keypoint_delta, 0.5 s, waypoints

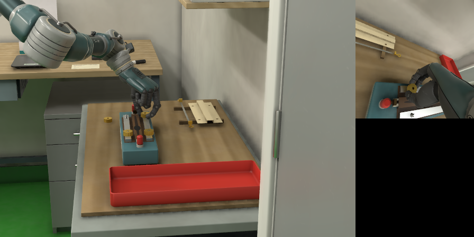R -93 543 1636, -1 100 -1, 94 1 -34, 16, tips 22 30 124, 24 62 125, 6 60 124, -10 40 60, -21 40 54. Base. Camera 623, 0 32 95, 100 0 0

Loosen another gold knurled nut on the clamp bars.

R498501502519500475485500524t495516495i498492497m500495498r499502497l500500498 B500500501
